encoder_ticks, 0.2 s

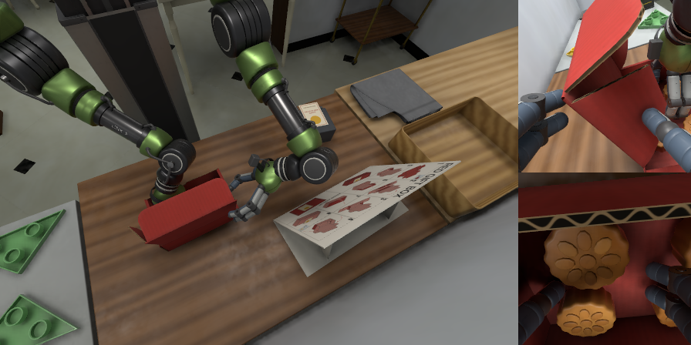R joints -40 4 63 -38 -84 -36, 417 -50 21, 27 4 -96, -3 100 3, 73, tips 0 -45 146, 12 45 146, -12 44 147. L joints 8 20 50 39 -113 -50, 504 87 179, 9 -93 -37, -91 8 -41, 67, tips 0 43 146, 12 -41 146, -12 -41 147. Torso joints 817. Base. Camera 710 39 736, -40 24 -88, 46 89 3
1592,2088,2766,1614,1088,1642,73,0,-45,146,12,45,146,-12,44,147,2140,2278,2618,2492,766,1475,67,0,43,146,12,-41,146,-12,-41,147,817,0,0,2048

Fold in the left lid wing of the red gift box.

1594,2099,2723,1613,1119,1660,71,0,-41,147,12,49,148,-12,45,147,2133,2312,2547,2504,774,1445,67,0,43,146,12,-41,146,-12,-41,147,816,0,0,2048
